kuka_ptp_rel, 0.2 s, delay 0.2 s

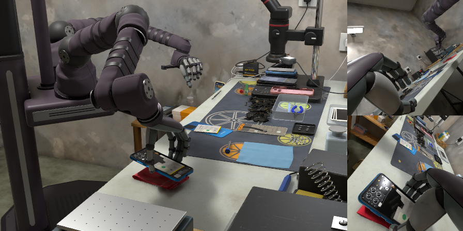R joints 54 48 -68 75 -110 -100 24, 177 -767 51, 0 0 -100, 84 54 0, 71, tips 14 0 140, 21 86 140, 4 86 141, -12 84 136, -27 84 120. L joints 37 78 61 90 14 48 -110, 536 -98 55, -11 -81 -57, 7 57 -82, 30, tips 15 -20 139, 21 -65 141, 4 -65 141, -13 -65 136, -27 -68 121. Torso joints 429. Camera -153 -1778 564, 32 88 -34, 94 -35 -3

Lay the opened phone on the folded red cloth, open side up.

R: PTP_REL {A1 0.16, A2 0.62, A3 0.40, A4 0.38, A5 0.34, A6 0.64, A7 -0.54}
R: GRIP(56.0)
L: GRIP(30.1)
